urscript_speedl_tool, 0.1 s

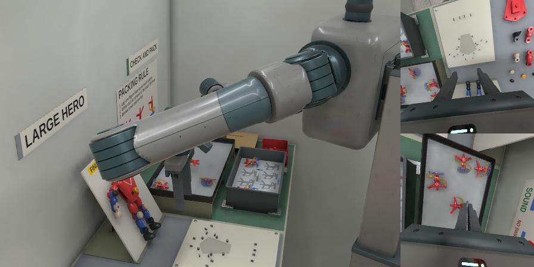R -33 772 1511, -33 94 -5, -93 -31 19, 4. L -32 740 1164, 8 99 9, -26 11 -96, 61. Base. Camera 907, 1 41 91, 100 -2 0

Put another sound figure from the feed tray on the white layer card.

speedl(in_tool([0.116, 0.015, -0.113, -0.56, 1.00, -0.38]), a=5) # right
rq_move(254) # right
speedl(in_tool([-0.035, -0.142, -0.052, 0.80, 0.16, 0.99]), a=5) # left
rq_move(133) # left
set_base([0.000, 0.000, 0.00])
